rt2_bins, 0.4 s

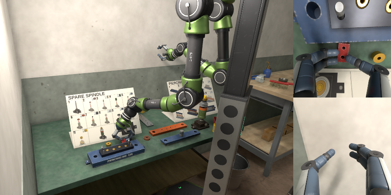R 512 -353 1236, 95 -30 5, -5 2 100, 35, tips 0 -27 145, 12 25 146, -12 26 146. L 410 247 795, 0 -1 -100, 61 79 -1, 14, tips 0 16 128, 12 -16 130, -12 -16 130. Base. Camera -212 1093 1489, 46 -81 -37, -86 -51 4

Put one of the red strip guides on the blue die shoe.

0 128 128 128 128 128 128 184 128 128 128 128 128 128 128 128 128 129 127 144 128 128 128 255 128 128 128 128 128 128 128 128 128 128 128 128
